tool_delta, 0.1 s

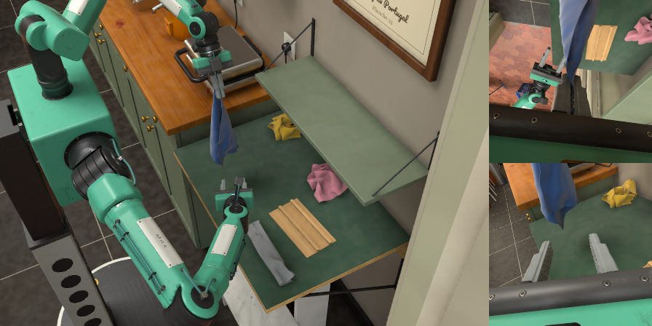R -100 1288 1141, -7 30 95, 100 1 7, 51. L -130 1074 1318, 17 88 -44, 92 1 39, 2. Base. Camera 1504, -4 72 69, 100 5 0

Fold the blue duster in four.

R508486508491502503496 L502503499495500491498
